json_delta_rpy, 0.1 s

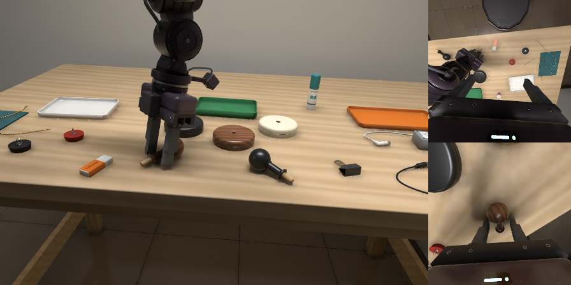R 499 -156 18, -20 12 -97, -55 -84 0, 45. L 511 -29 312, 0 0 -100, 0 100 0, 110. Camera 10 -388 308, 87 22 -44, 27 -96 3

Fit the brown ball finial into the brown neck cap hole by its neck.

{"right": {"position": {"x": -0.1, "y": 0.0, "z": 0.0}, "rotation": {"roll": 0.2, "pitch": -0.4, "yaw": 0.0}, "grip": 0.05}}
